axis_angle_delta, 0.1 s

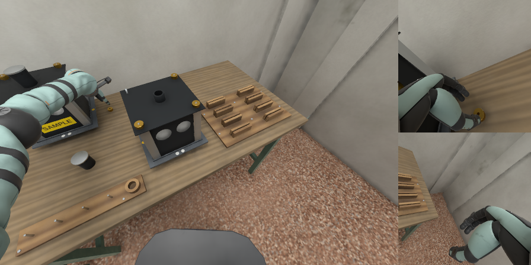R 442 -417 1122, 0 0 -100, 82 -57 0, 36, tips 12 15 104, 17 64 105, 4 64 105. L 716 492 829, 16 -13 -98, -61 -80 1, 38, tips 13 -14 105, 18 -64 105, 3 -64 105. Base. Head 2 42. Camera 176 3 1299, 60 2 -80, 3 -100 -1

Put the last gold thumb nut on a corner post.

right position: 0.0 0.0 0.0; rotation: 0.94 0.34 -0.02 0.1; gripper: 3.6; thumb: 0.0 -0.1 0.0; index: 0.0 0.0 0.0; middle: 0.0 0.0 0.0
left position: 0.1 0.6 -2.4; rotation: 0.04 -0.08 1.00 2.3; gripper: 3.8; thumb: 0.0 0.0 0.0; index: 0.0 0.0 0.0; middle: 0.0 0.0 0.0
base: 0.0 0.0 0.0
head: 0.1 0.0
